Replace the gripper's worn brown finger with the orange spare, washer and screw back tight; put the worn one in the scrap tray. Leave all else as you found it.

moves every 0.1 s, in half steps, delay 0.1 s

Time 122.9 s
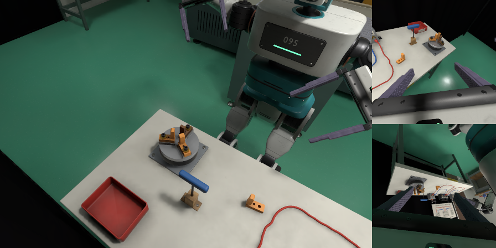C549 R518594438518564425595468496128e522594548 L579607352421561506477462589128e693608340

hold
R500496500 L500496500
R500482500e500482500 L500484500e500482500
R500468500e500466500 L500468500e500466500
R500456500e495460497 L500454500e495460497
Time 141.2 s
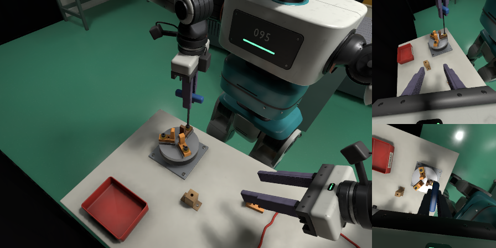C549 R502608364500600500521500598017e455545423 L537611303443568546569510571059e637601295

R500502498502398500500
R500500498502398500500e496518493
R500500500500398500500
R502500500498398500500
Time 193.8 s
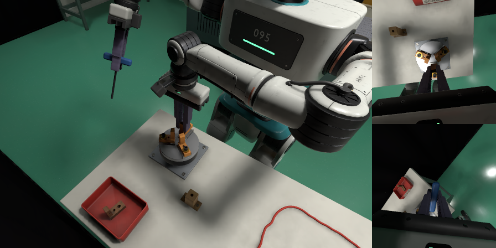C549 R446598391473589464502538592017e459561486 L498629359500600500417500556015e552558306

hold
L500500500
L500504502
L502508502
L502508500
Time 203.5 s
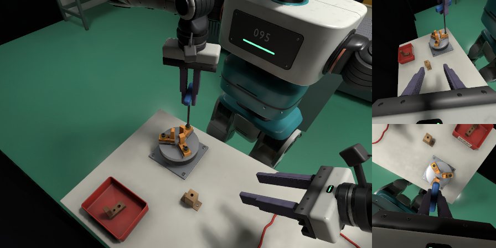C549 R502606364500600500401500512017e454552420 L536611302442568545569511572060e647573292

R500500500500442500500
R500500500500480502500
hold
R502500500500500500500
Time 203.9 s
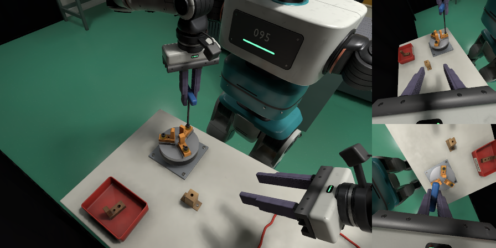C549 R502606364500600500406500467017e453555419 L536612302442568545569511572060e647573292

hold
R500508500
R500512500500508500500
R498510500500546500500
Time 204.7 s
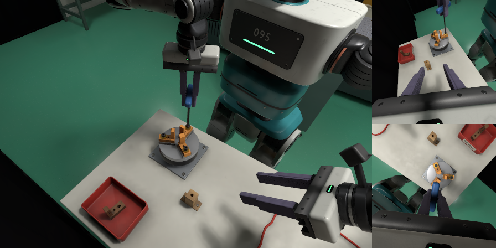C549 R502608364500600500405500531017e454552420 L536612302442568545569511572060e647573292

R498502502500606500500
R500502502500606500500
R500502502500606500500
R500502502500606500500e506476507
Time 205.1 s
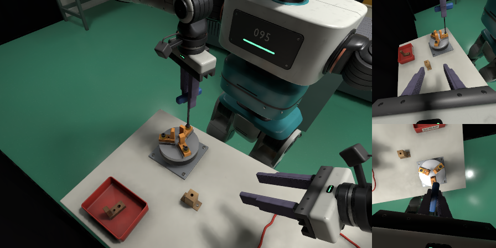C549 R502608364500600500458500591017e454547422 L536612302442568545569511572060e647573292

R500500502500606500500
R500500502500606500500
R500502502500600500500
R500500500500576500500e507478505
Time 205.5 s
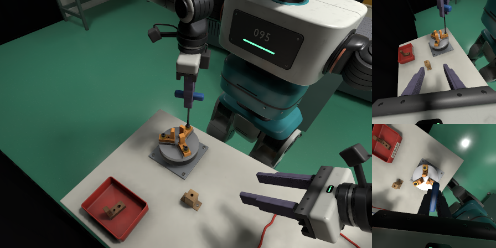C549 R502608365500600499537501593017e455542424 L536612302442568545569511572060e647573292

R500500500502550500500
R500500500502538500500
R500500502500534500500
R500500502500534500500
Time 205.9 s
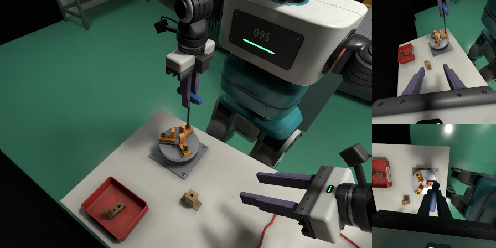C549 R502608364500600500570500571017e456539424 L536612302442568545569511572060e647573292

R500500500500534500500
R500500500502534500500
R500500500502534500500
R500500502500534500500
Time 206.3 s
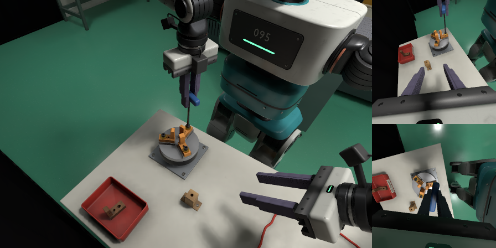C549 R502608365500600500585500553017e457538425 L536612302442568545569511572060e647573292

R502500502500536500500
R500500500500536500500
R500500500502540500500e506486501
R500500500502564500500
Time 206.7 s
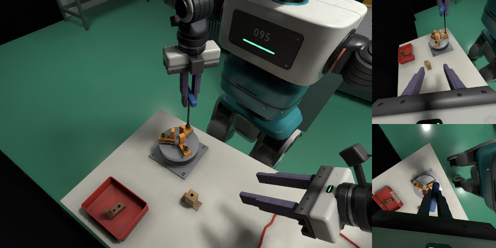C549 R502608365500600500597500524017e458536425 L536612302442568545569511572060e647573292

R502500500500590500500
R502500500500604500500e515470505
R502500500500602500500
R502500500500576500500
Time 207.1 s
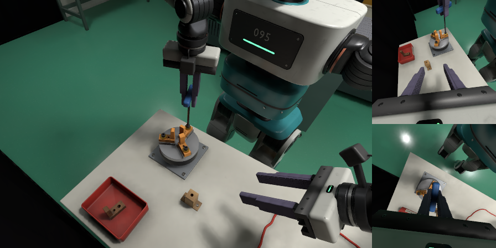C549 R502608364500600500594500466017e460531426 L536612302442568545569511572060e647573292

R500500500500548500500
R500500500500536500500
R500500500500534500500
R500500500500534500500
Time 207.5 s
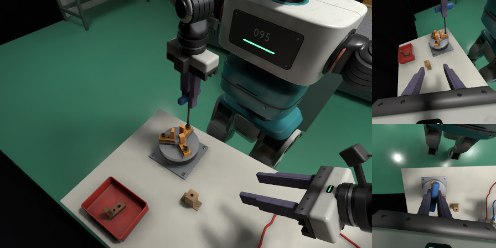C549 R502608364500600500567500426017e462528427 L536612302442568545569511572060e647573292

R500500500500530500500
R500494500500504500500
R500488500500470500500
R500488500500434500500e494510499
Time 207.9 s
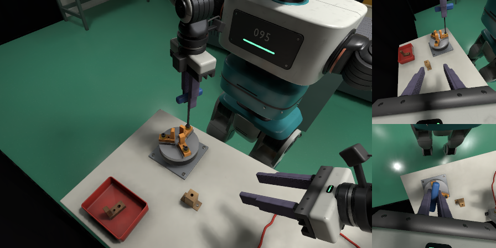C549 R502608364500600500556500417017e463527427 L536612302442568545569511572060e647573292

R500496502500406500500e487520499
R500500500500394500500
R498500500500392500500
R498500500500394500500
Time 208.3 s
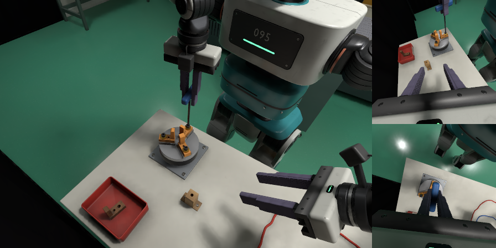C549 R502606365500600500598500478017e459533426 L536612302442568545569511572060e647573292

R500500500500394500500e489524494
R500500500500392500500
R498500500500396500500
R500500500500424500500
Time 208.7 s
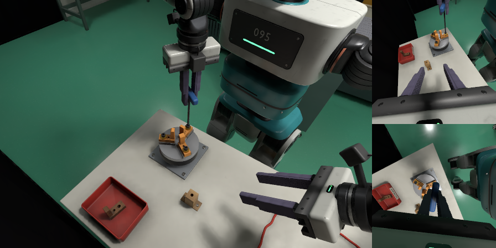C549 R502606365500600500588500548017e457538425 L536611302442568545569511572060e647573292

R500500500500452500500
R500500500500462500500
R500500500500464502500
R500500500500464502500e501502496
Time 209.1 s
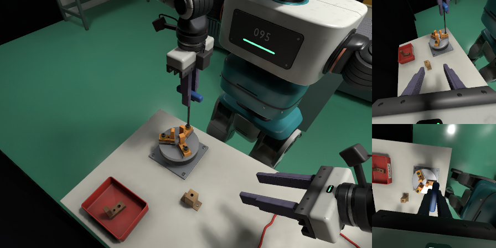C549 R502606365500600500554500584017e456542424 L536612302442568545569511572060e647573292

R500500500500458500500
R500500500500434500500
R498500500500408500500
R500500500502394500500e496518493
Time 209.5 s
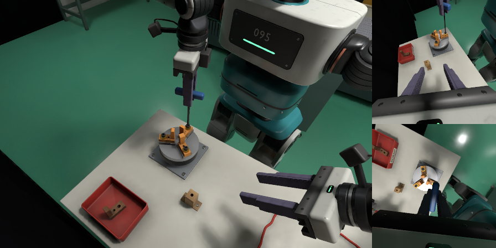C549 R502606365500600499522501598017e455544423 L536612302442568545569511572060e647573292

R500500498502392500500
R502500498500392500500
R500500500500392502500
R500500500500392502500e498514492
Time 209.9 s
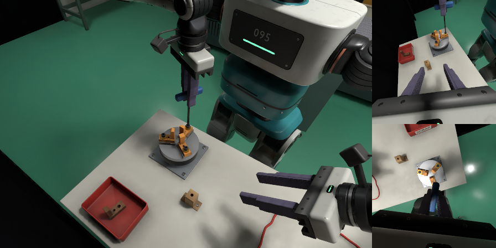C549 R502606364500600500443500582017e454549422 L536612302442568545569511572060e647573292

R500500498500394500500
R500500500500394500500
R500500500500400500500
R502508500500438500500
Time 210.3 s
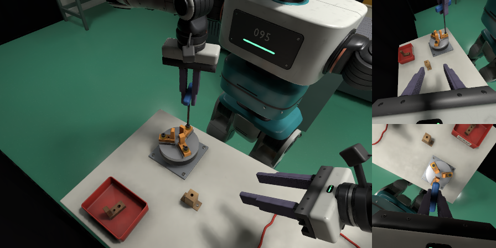C549 R502606364500600500400500504017e453555419 L536612302442568545569511572060e647573292

R500512500500478500500
R500508500
R500504500
hold
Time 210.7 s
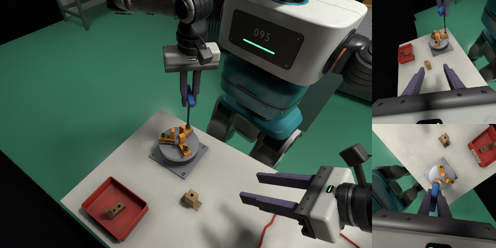C549 R502608364500600500401500485017e453556419 L536612302442568545569511572060e647573292

hold
R500500500500544500500
R500500500500588500500e500482508
R500502500500600500500
R500502500500600500500
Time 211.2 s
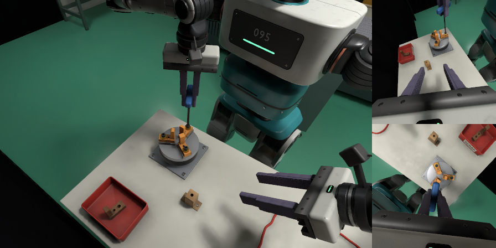C549 R502608364500600500404500528017e453553420 L536612302442568545569511572060e647573292

R500500500500602500500e502480508
R498500500500602500500
R500500500500602500500
R500500502500602500500e504476509
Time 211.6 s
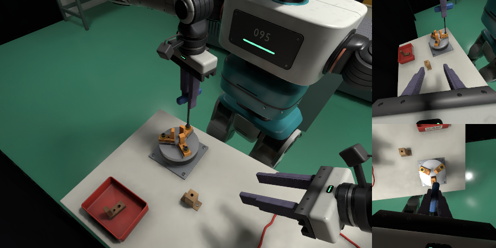C549 R502608364500600500443500582017e454550421 L536612302442568545569511572060e647573292

R500500502500600500500
R500502502500600500500
R500502502500602500500
R500502500500602500500e506476507
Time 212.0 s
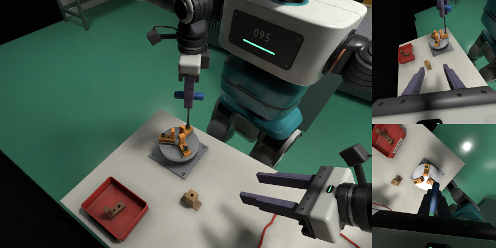C549 R502608364500600500518500598017e455545423 L536611302442568545569511572060e647573292

R500500500500602500500
R500500500500602500500
R500500500500600500500
R500500500500600500500e509472506
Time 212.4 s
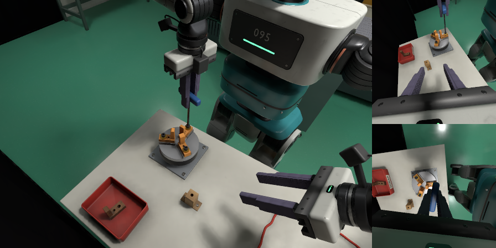C549 R502608365500600500582500557017e456540424 L536612302442568545569511572060e647573292

R500500500500602500500
R502502500500602500500
R502502500500602502500
R502502500500600500500e515470505
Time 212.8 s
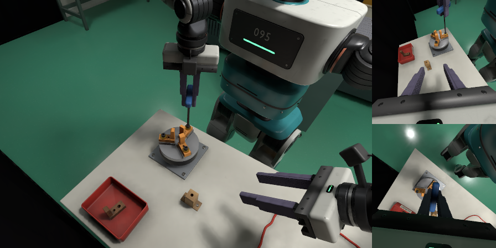C549 R502608364500600500596500472017e459533425 L536612302442568545569511572060e647573292

R500500500500600500500
R500500500500592500500
R500494500500542500500
R500488500500484500500
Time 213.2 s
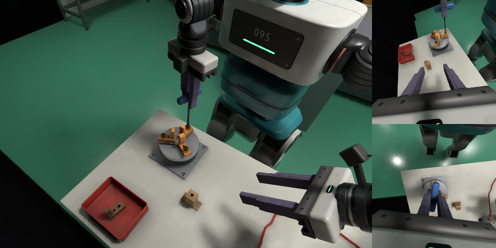C549 R502608364500600500560500420017e461529426 L536612302442568545569511572060e647573292

R500488500500436500500
R500494500500406500500
R498500500500394500500e487524497
R498500500500394500500
